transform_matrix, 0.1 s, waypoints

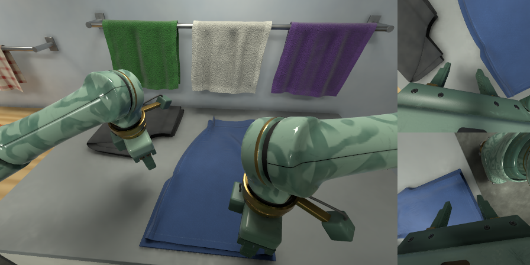R 375 -71 911, 7 0 -100, -97 25 -7, 60. L 540 171 919, 31 1 -95, -79 -55 -26, 60. Base. Head 5 38. Camera 209 7 1258, 79 7 -62, 9 -100 0
right matrix: -0.246 -0.967 0.074 0.375 -0.969 0.246 0.002 -0.071 -0.020 -0.071 -0.997 0.911; gripper: 0.060
left matrix: 0.528 -0.791 0.308 0.540 -0.833 -0.553 0.009 0.171 0.163 -0.262 -0.951 0.919; gripper: 0.060
base: 0.000 0.000 0.000
head: 0.088 0.662

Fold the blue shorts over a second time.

right matrix: -0.186 -0.978 0.092 0.378 -0.983 0.186 -0.009 -0.081 -0.008 -0.092 -0.996 0.906
left matrix: 0.406 -0.875 0.263 0.501 -0.907 -0.421 -0.004 0.156 0.114 -0.237 -0.965 0.912
base: 0.000 0.000 -0.001
head: 0.105 0.665
